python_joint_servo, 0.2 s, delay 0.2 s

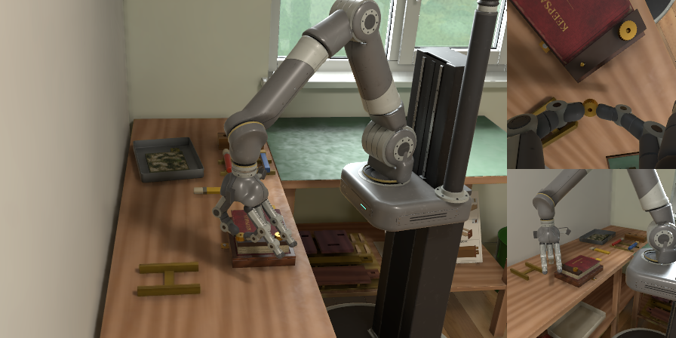R joints -11 20 8 111 -19 57 -125, 529 149 112, 1 0 -100, -65 76 0, 15, tips 0 -22 158, 30 125 156, 0 17 160, -30 126 156. Torso joints 660. Base. Camera 918 1412 913, -28 -86 -42, -95 30 3
arm.servo_j([-0.189, 0.343, 0.140, 1.944, -0.329, 0.993, -2.175])
arm.gripper.move(0.015)
arm.move_thumb(0.000, -0.022, 0.158)
arm.move_index(0.030, 0.125, 0.156)
arm.move_middle(0.000, 0.017, 0.160)
arm.move_ring(-0.030, 0.126, 0.156)
torso.move(0.660)
base.move(0.000, 0.000, 0.000)

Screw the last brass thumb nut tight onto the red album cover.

arm.servo_j([-0.040, 0.249, 0.208, 2.070, -0.331, 0.965, -2.688])
arm.gripper.move(0.000)
arm.move_thumb(0.000, -0.004, 0.147)
arm.move_index(0.030, 0.127, 0.155)
arm.move_middle(0.000, -0.012, 0.140)
